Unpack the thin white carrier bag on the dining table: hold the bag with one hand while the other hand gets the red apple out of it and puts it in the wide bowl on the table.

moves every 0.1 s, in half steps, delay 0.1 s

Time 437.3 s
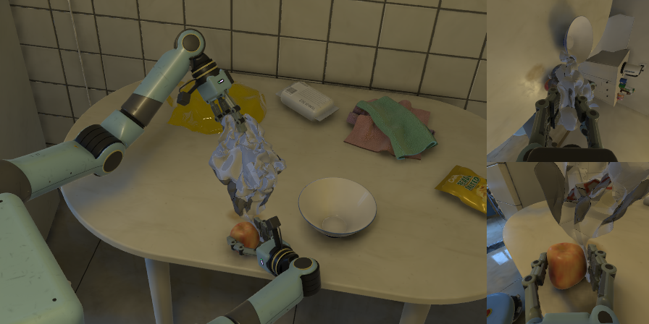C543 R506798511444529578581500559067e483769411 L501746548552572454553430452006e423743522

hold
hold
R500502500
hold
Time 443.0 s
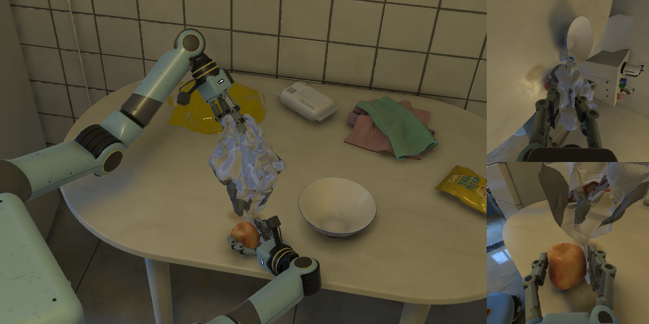C543 R506798512444529577581500559066e483769411 L501746548552572454553430452006e423743522

hold
hold
hold
hold
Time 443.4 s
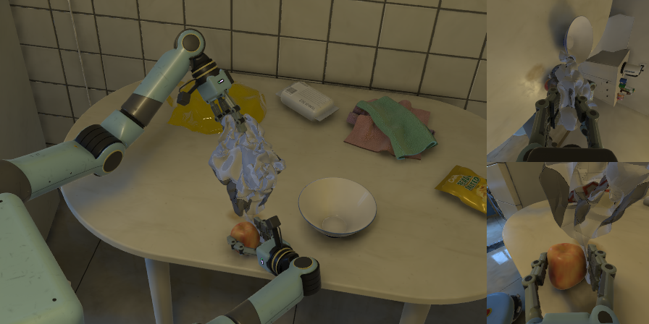C543 R506798512444529577581500559067e483769411 L501746548552572454553430452006e423743522

hold
hold
hold
hold
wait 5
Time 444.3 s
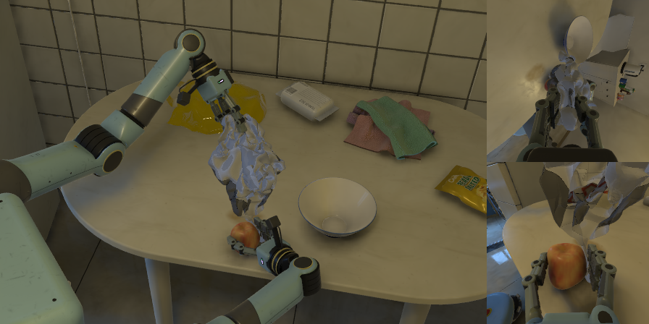C543 R506798512444529578581500559067e483769411 L501746548552572454553430452006e423743522

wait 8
R500500500500500500500
hold
hold
hold
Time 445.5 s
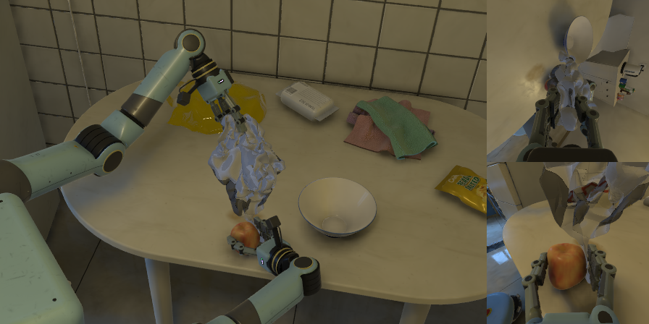C543 R506798512444529577581499559066e483769411 L501746548552572454553430452006e423743522

hold
hold
hold
hold
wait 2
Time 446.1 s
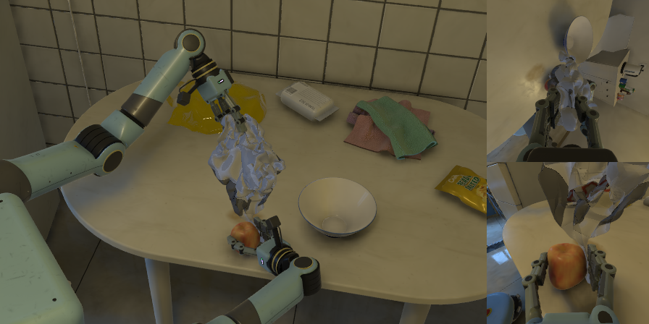C543 R506798512444529577581500559066e483769411 L501746548552572454553430452006e423743522

hold
hold
hold
hold
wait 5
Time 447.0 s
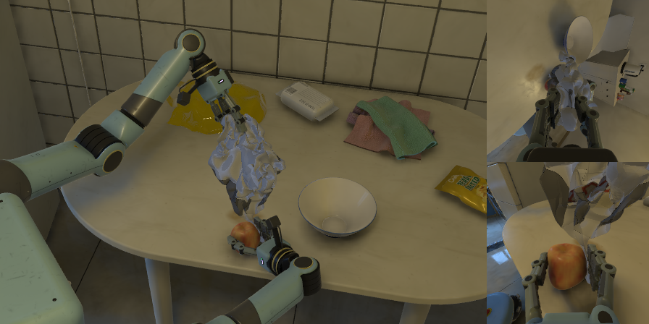C543 R506798512444529577581499559066e483769411 L501746548552572454553430452006e423743522

hold
hold
hold
hold
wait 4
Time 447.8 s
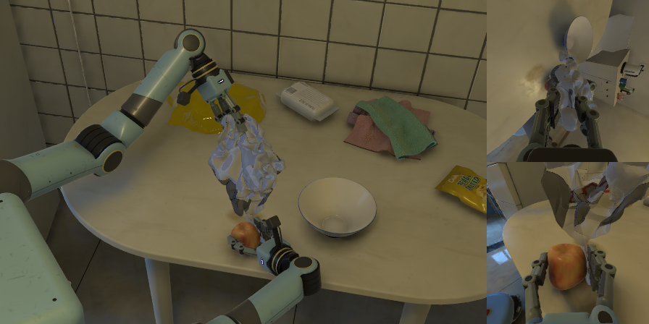C543 R506798512444529577581500559066e483769411 L501746548552572454553430452006e423743522

hold
hold
hold
hold
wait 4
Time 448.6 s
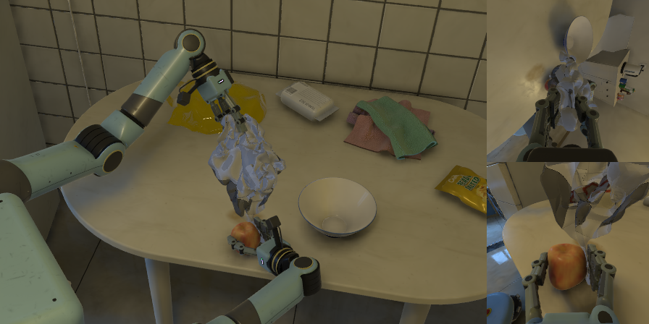C543 R506798512444529577581499559066e483769411 L501746548552572454553430452006e423743522

hold
hold
hold
hold
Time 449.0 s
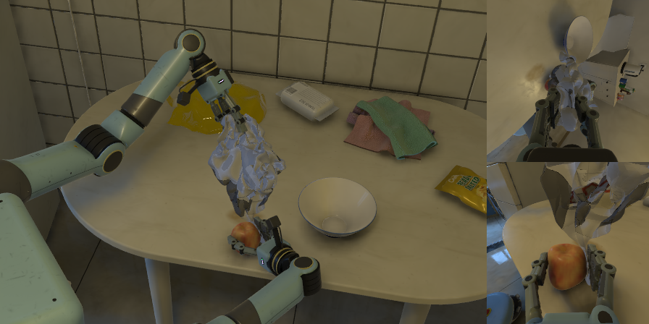C543 R506798512444529578581499559066e483769411 L501746548552572454553430452006e423743522

hold
hold
hold
hold
hold
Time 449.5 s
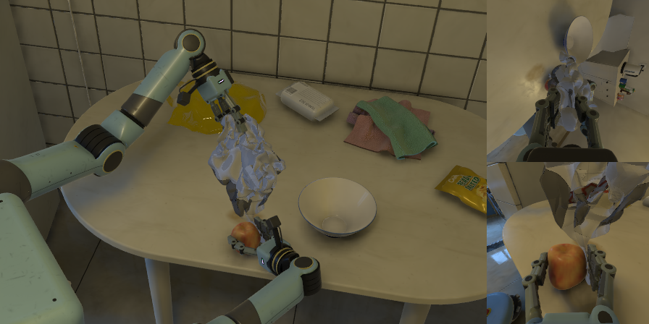C543 R506798512444529578581499559066e483769411 L501746548552572454553430452006e423743522

hold
hold
hold
hold
hold
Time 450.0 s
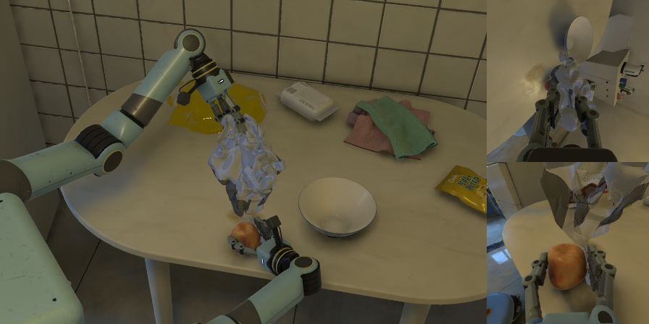C543 R506798512444529577581499559066e483769411 L501746548552572454553430452006e423743522

hold
hold
hold
hold
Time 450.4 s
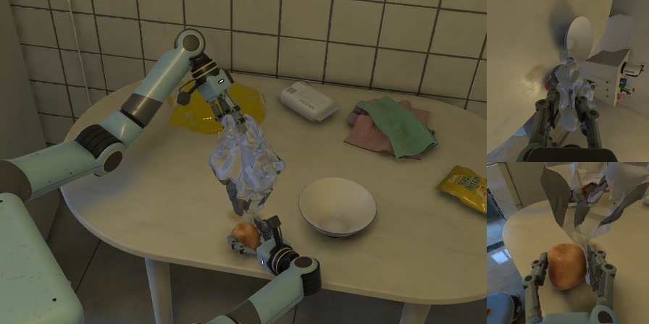C543 R506798512444529577581500559066e483769411 L501746548552572454553430452006e423743522

hold
hold
hold
hold
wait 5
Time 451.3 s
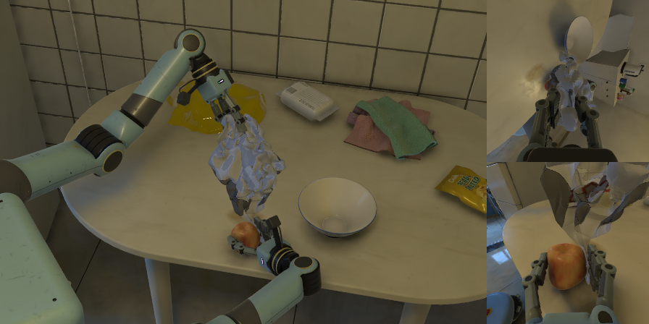C543 R506798512444529577581500559066e483769411 L501746548552572454553430452006e423743522

hold
hold
hold
hold
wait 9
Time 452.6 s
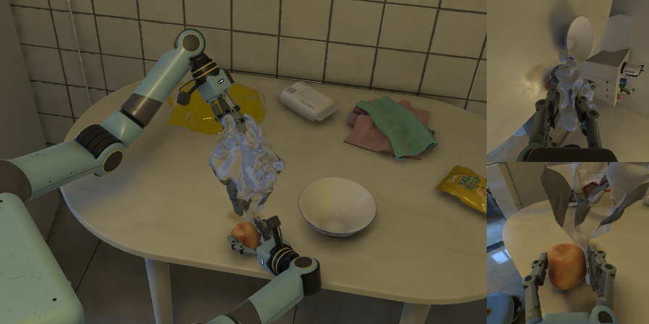C543 R506798512444529577581499559066e483769411 L501746548552572454553430452006e423743522

hold
hold
hold
hold
hold
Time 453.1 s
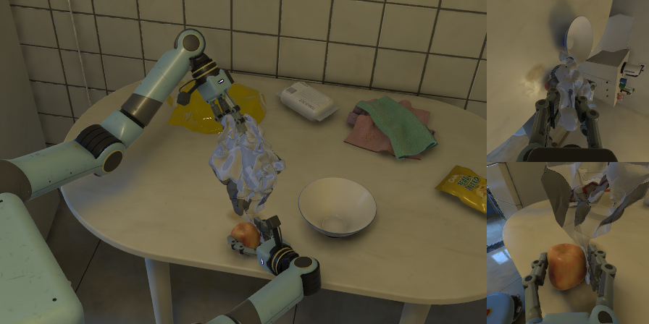C543 R506798512444529577581500559066e483769411 L501746548552572454553430452006e423743522

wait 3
R502498499500500500515
R503498501
R504500503 L498498501
R505498504 L496496505
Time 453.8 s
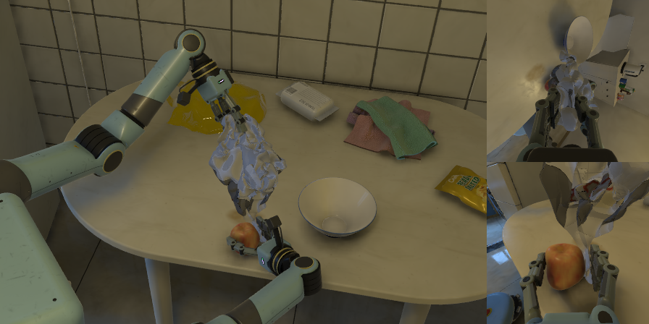C543 R506798512444529577581500559079e483768411 L501746548552572454553430452006e423743522

R504498503 L492492511499498498500
L490488519498496497500
L486486528495494496500
L483482535494492494500
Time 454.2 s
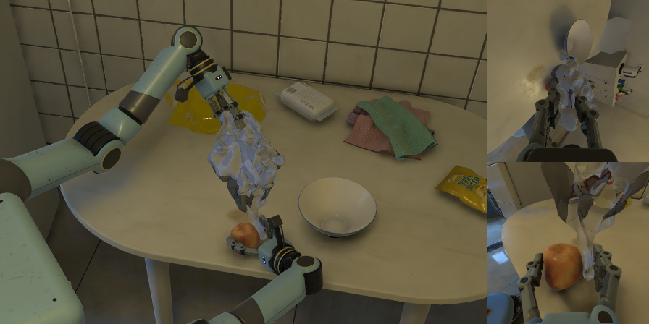C543 R507798512444529577581500559082e485767412 L500745551554570454553429454006e422742524

L480480539494492494500
L480480539496492493500
L480480539496492493500
L481480536497492495500
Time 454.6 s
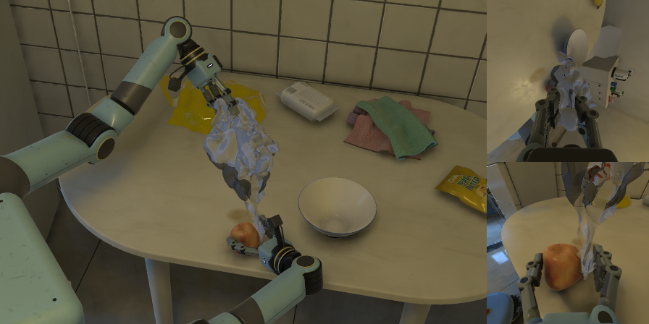C543 R507798512444529577581500559082e484767412 L496741558559566454552425459006e418739527

L486486524496494497500
L494494510
hold
hold
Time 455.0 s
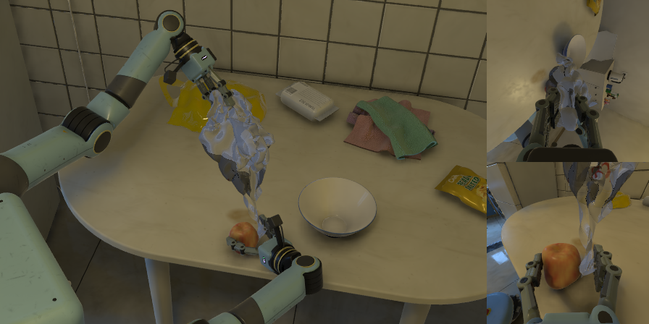C543 R507798512444529577581500559082e484767412 L494739563562564455552423463006e416736530

hold
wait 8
R500500500500500500506 L498498501
R504500503500500500512 L495498503
L486500512502496499500
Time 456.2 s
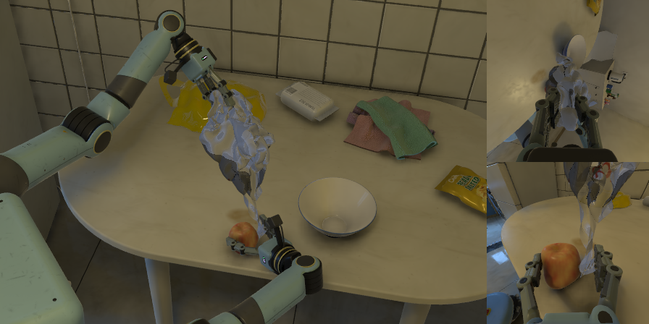C543 R507798513444529577581500559088e485766412 L494739563562564455552423463006e416736530

R504498503 L478502522502492499500
L469506531500492500500
R501498502 L465508536498490501500
L463508537498490501500
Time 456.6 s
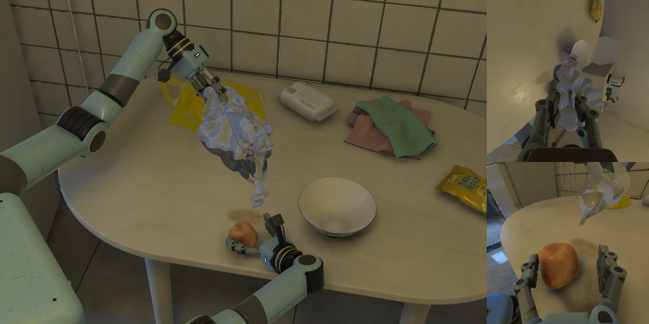C543 R507798513444529577581500559094e486764412 L489740568564564458554423465006e412737531

L462508535500490500500
L462506535500490500500
L464506534500490500500
L476504523
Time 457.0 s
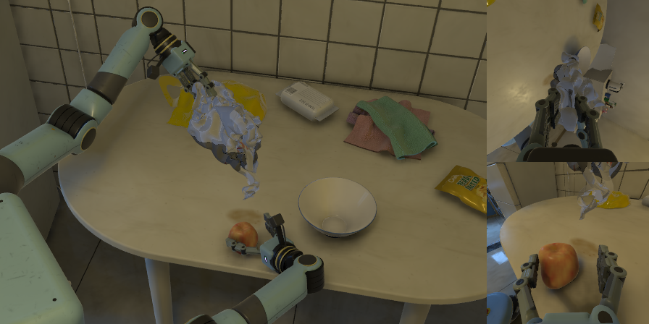C543 R508798513444529577581500559094e486764413 L481742575567564463556423469006e406738534

hold
hold
hold
hold
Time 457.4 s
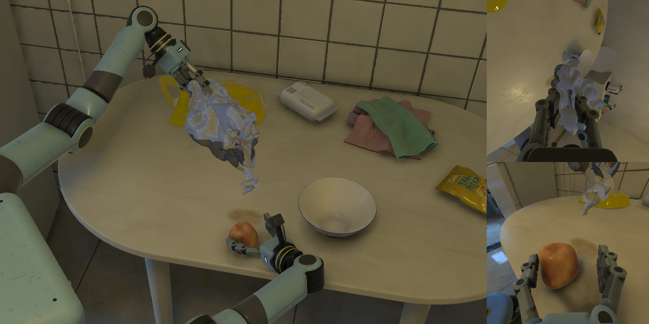C543 R508798513444529577581500559094e486764413 L479742577567564464557423470006e404738535

hold
hold
hold
hold
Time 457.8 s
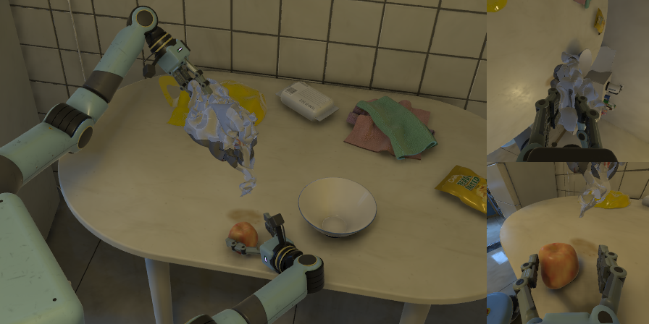C543 R508798513444529577581500559094e486764413 L479742577567564464557423470006e404738535

hold
hold
hold
hold
hold
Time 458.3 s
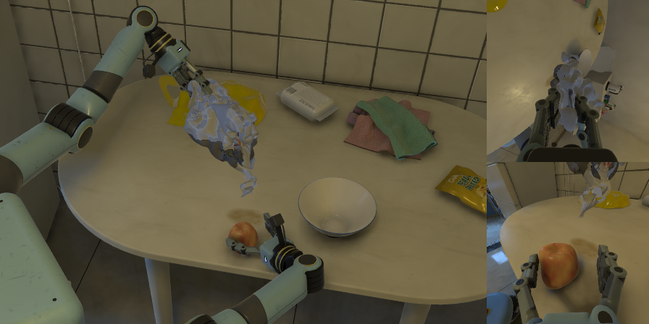C543 R508798513444529577581500559094e486764413 L479742577567564464557423470006e404738535

R492500498500500500489
R485500497500500500478
R480500497
R482500496500500500466
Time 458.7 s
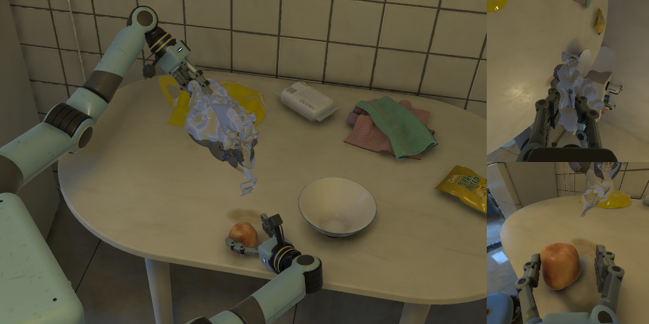C543 R506799513444529577581500559083e484766412 L479742577567564464557423470006e404738535

R487502498
hold
hold
R497500499500500500490
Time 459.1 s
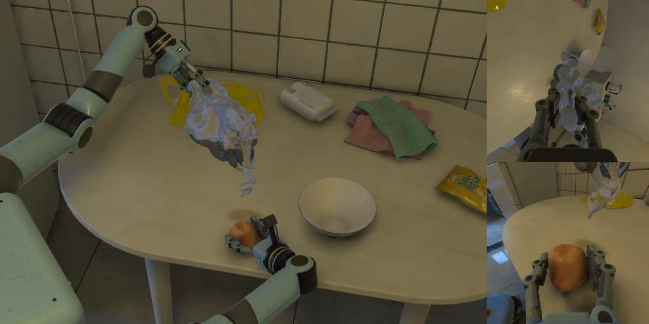C543 R504799513444529577581500559064e482769411 L479742577567564464557423470006e404738535

R499500498500500500490
R499500498500500500490 L497498499
L493498499
R502496499 L488500500503502498500
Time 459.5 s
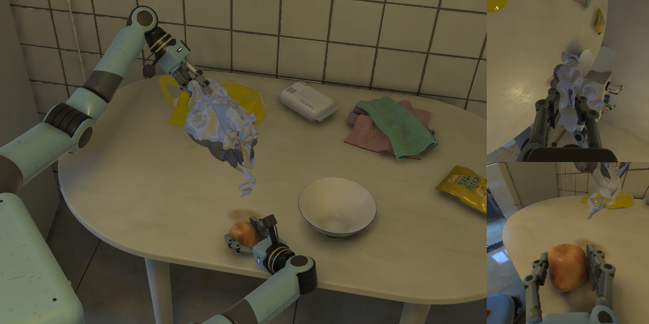C543 R504799513444529577581500559064e481769411 L479742577567564464557423470006e404738535

R509470495497506499500 L481500499515512494500
R517440493496510497500 L477500499530526488500
R526422493496512497500 L471500498541538484500
R536422494496516497500 L465500499549546482500
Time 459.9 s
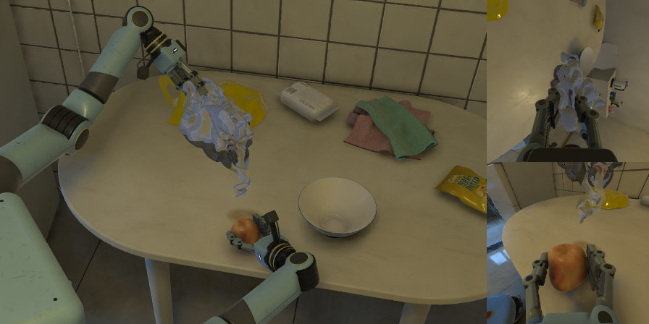C543 R505793512447531579583500556064e479772410 L476743577567565465550425457006e401740535

R552428498491526496500 L461502499551548481500
R565434502485536494500 L456502499551548481500
R581440505483544494500 L453502499553548480500
R593448507480550493500 L456502499553548480500
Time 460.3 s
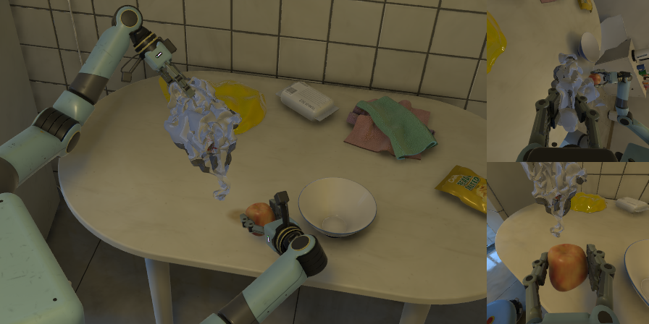C543 R515779511462538584591501541064e479772410 L468743577565569467521443421005e395742536

R600460511478552494500 L458504498553548480500
R599472513479552496500 L455504498554548481500
R596488515480552497500 L452508497552548482500
R594500516479554500500 L452510497551550481500
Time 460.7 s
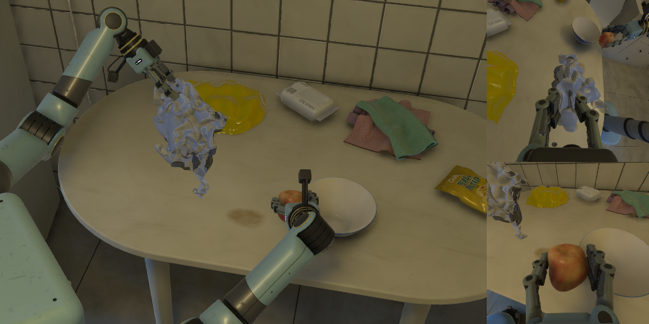C543 R535771513494552585600502507064e482766413 L459744577565571473485477404005e384746537

R595508518479554500500 L452514497548554483500
R587508516481550499500 L451518495546556488500
R555504508487532498500 L450522493543558492500
R520500503495514498500 L449526492543560492500
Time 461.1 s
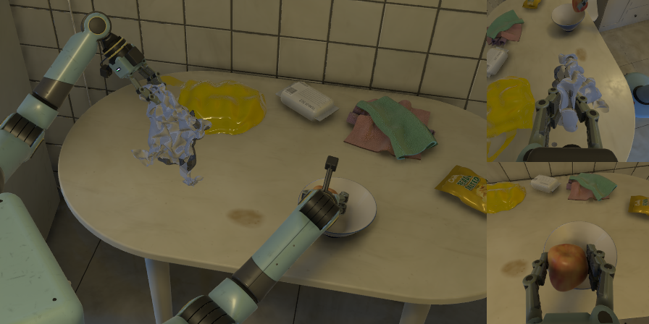C543 R554772516522563575596501471064e487755418 L450747577563573474449513415005e373747537

L449526492543560490500
L448526493544558489500
R499498498 L448528493544558489500
L448528493545558491500
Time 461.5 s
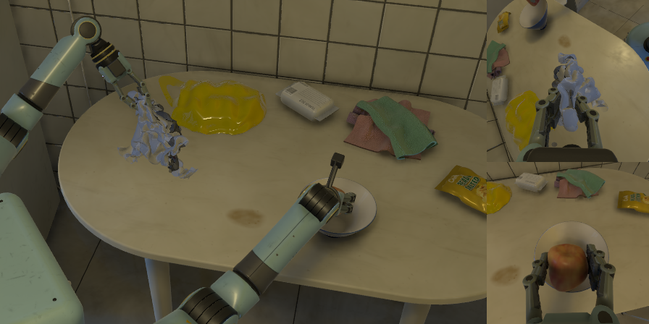C543 R557772517527564571594500465064e488753420 L439753575557578473422539451005e363747537

L448528493545560491500
L448528493545560491500
L448528493544558489500
L450524493541554491500
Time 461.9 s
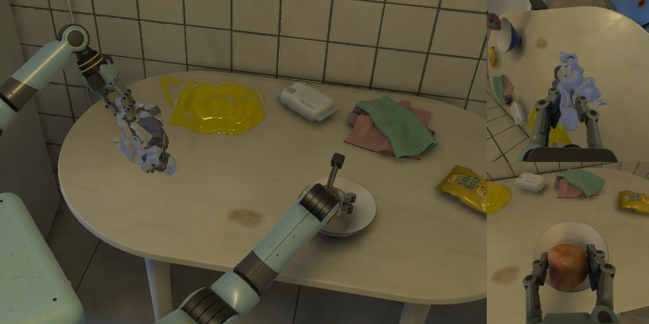C543 R557772517527565571594500465064e488753419 L429759574551582476415553501005e348742535

L468514495527536494500
hold
hold
hold
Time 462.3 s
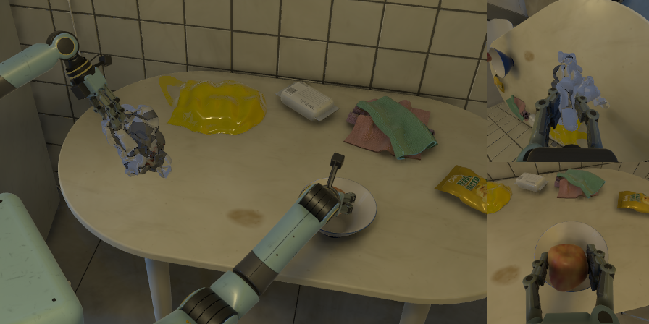C543 R557772517527564571594500465064e488753419 L423763573549585479422553533005e337731533

hold
hold
R500498500
hold
hold
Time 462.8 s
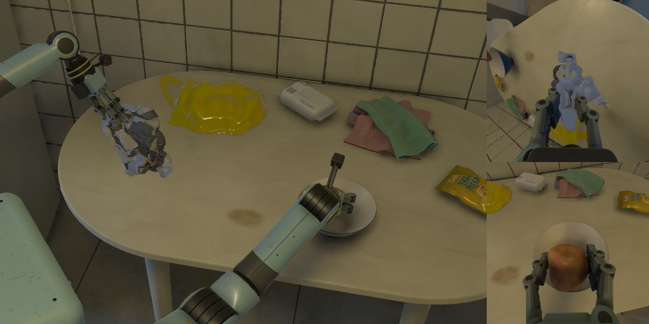C543 R557772517527565571594500465064e488753420 L423763573549585479422553533005e337731533

hold
R500524509498508501500 L525508491499498494500
R503552517495514503500 L549518484498496488500
R502566520492518502500 L556528482494494485500
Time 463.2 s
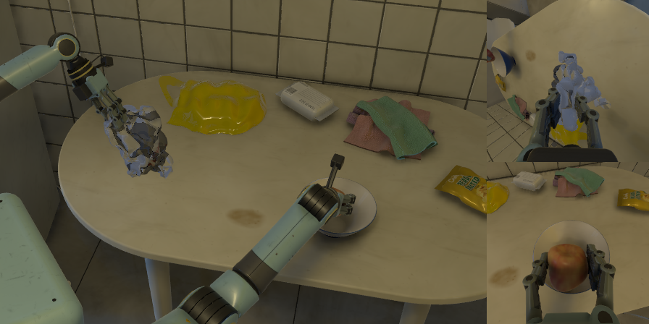C543 R557776518529565570592500462064e488752420 L426764572551583479423556532005e337733533

R501558518494516501500 L549528484494494485500
R498550513496512500500 L530532488495494487500
R499542507498504501510 L513540495496494489500
R500534504500500500504 L494548501497494490500
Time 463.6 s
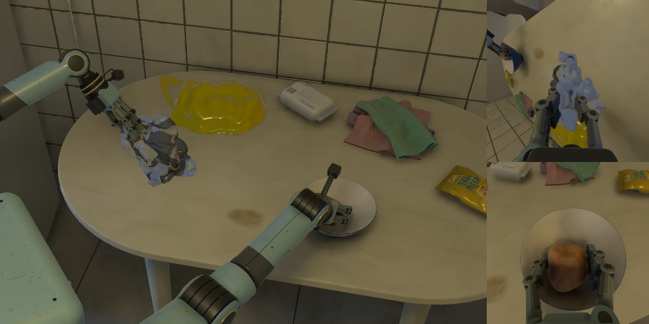C543 R558788522534569564588500453064e488748423 L434770569560577478428564526005e340741532

R503524501502500499504 L481552506496496493500
R500516500 L471554509497496495500
R500506500500500500505 L468558509497496495500
L466558510497496495500
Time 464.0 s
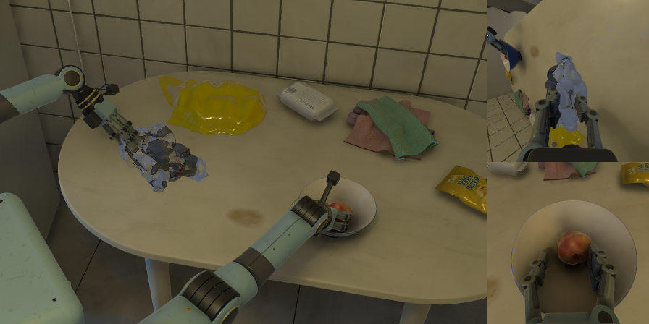C543 R558793522534568565588500453071e489745423 L431782571565573478430568522005e335740530

R499498498500500500506 L468556509497496495500
R499498498 L468556509498496497500
R498492497 L470554508498496497500
R495468491502496499500 L480534505
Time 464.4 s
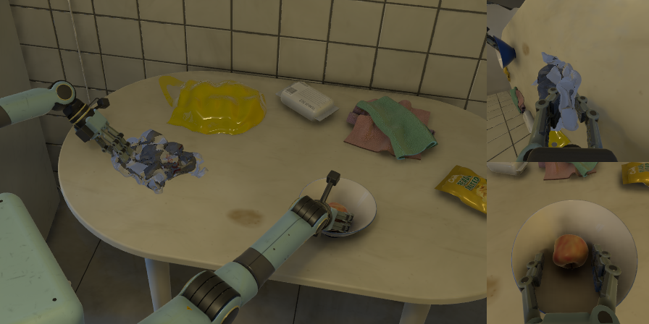C543 R558792522534568565588500453079e489745423 L424793573568570478433572519006e332740528

R491448480503490498500 L491514500
R488436466505488497500
R486436451506488499500
R485440437506486499500
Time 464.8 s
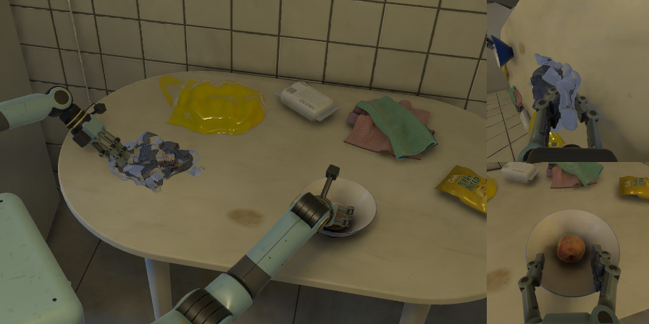C543 R556782517531566569591500459079e485755420 L423796573569569478433572518005e331741527

R488442424508484498500
R485444417508484498500
R484444415506484499500
R484444415506484499500
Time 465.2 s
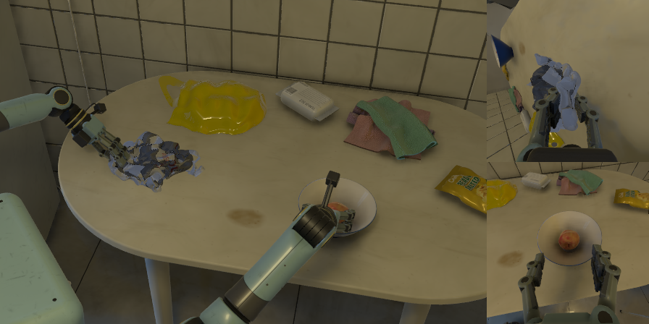C543 R552770501525562575595500468079e482767413 L423796573569569478433572518005e331741527

R487448420506486499500
R491468448
hold
R498498501500498500500
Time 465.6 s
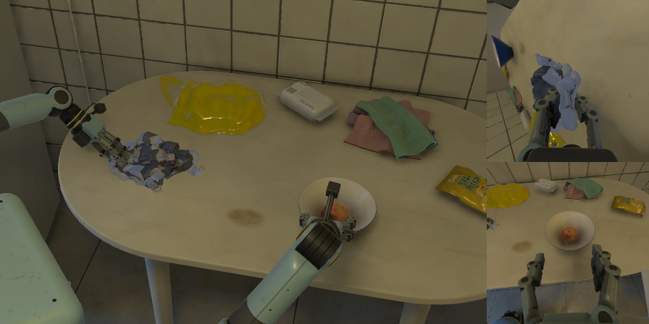C543 R550761488520559578597500475079e484773405 L423796573569569478433572518005e331741527

R501500502500498500500
hold
hold
R499498498
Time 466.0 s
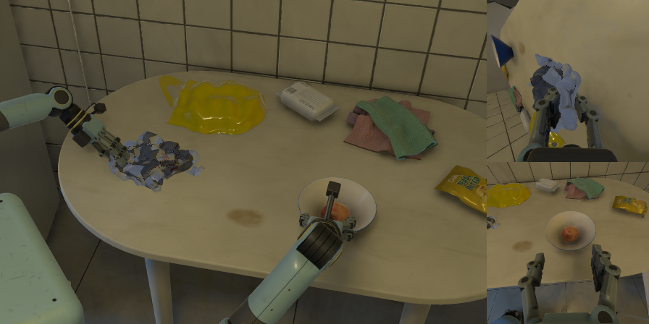C543 R550762488520559578597500476079e485773405 L423796573569569478433572518005e331741527

hold
hold
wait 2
L512496484
L525494470500500500510
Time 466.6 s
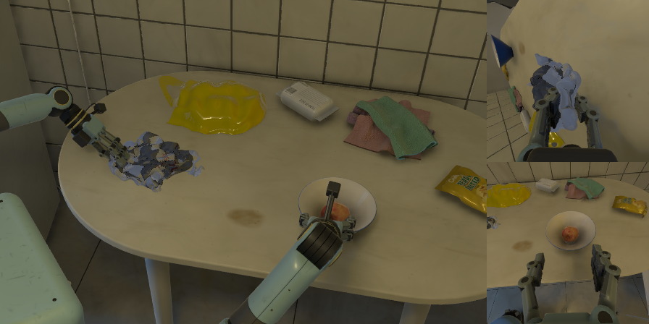C543 R550761488519559578597500476079e485773405 L423796573569569478433572518005e331741527

L526494472
L515496482500500500525
L507496492
hold
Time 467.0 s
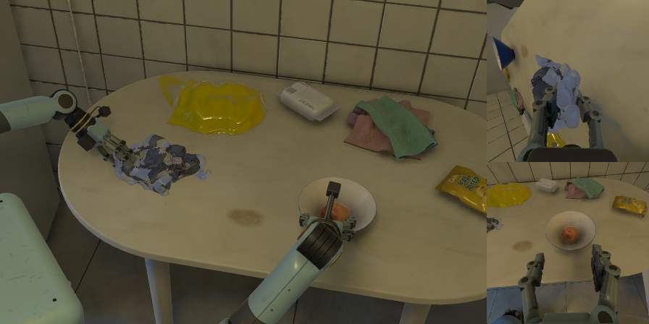C543 R550762488519559578597500476079e485773405 L427796568569569478433572518023e331740527

hold
L497496502500500500510
L486492508499502503500
L475488516499504507506
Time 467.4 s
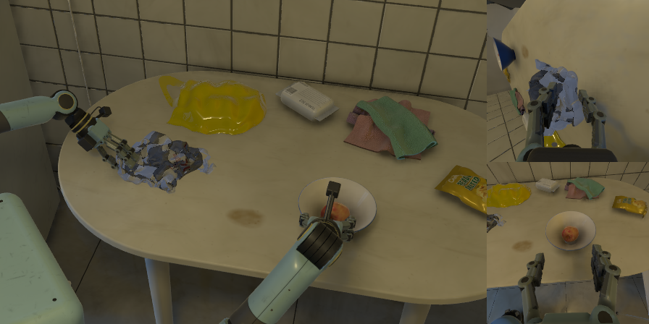C543 R550762488519559578597500476079e485773405 L427795568569569478433572518043e331740527

L464482525499504510500
L457476529500504512503
L459468530498504513500
L468460529496502514500
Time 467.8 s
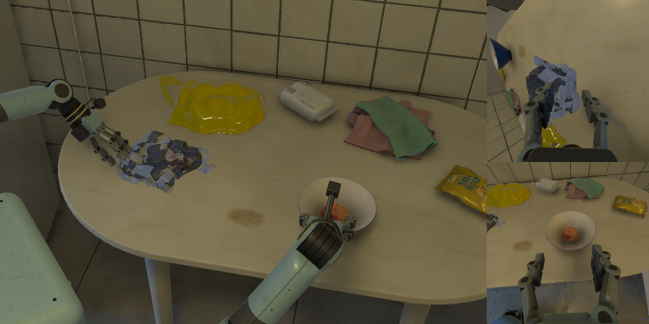C543 R550762488519559578597500476079e485773405 L420792573564573476429568519052e331735529

L483450528490490515500
L497440523485478515500
L508428518483472514500
L515422519481472515500
